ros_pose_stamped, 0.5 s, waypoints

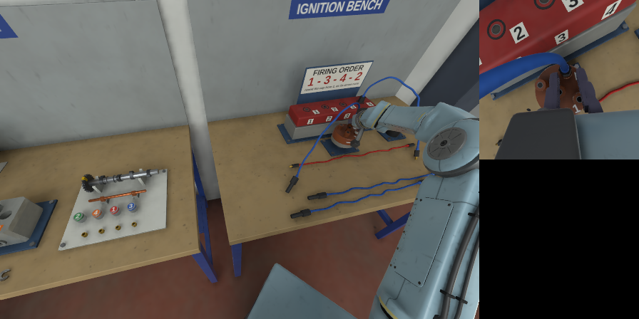R 789 198 131, 65 35 -67, 49 -87 2, 24. Base. Camera 5 229 630, 54 36 -76, 56 -83 0
pose: {position: {x: 0.7893, y: 0.1980, z: 0.1312}, orientation: {x: -0.884, y: -0.235, z: -0.393, w: 0.092}}
gripper: {position: 0.0244}
base: {forward: 0.0000, left: 0.0000, turn_left: 0.000}

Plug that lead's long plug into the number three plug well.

pose: {position: {x: 0.6521, y: 0.1513, z: 0.1452}, orientation: {x: -0.927, y: -0.140, z: -0.333, w: 0.104}}
gripper: {position: 0.0364}
